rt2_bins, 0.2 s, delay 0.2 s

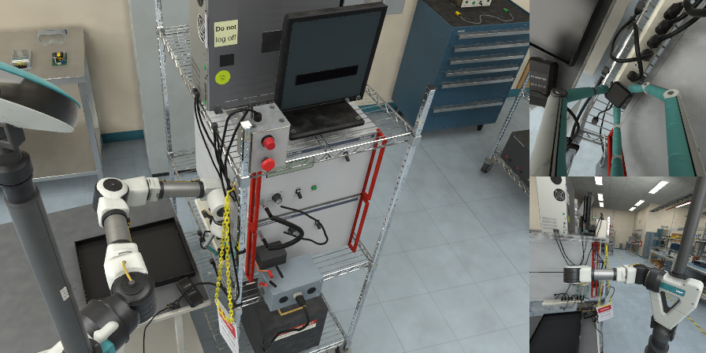R 137 -721 90, 3 -12 -99, -53 -84 8, 40, tips 0 -26 197, 23 14 198, -24 12 199. Base. Camera -616 267 1608, 38 -63 -67, -82 -57 6

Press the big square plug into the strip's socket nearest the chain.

0 128 129 128 128 130 126 203 128 113 132 149 141 135 106 138 135 128 128 128
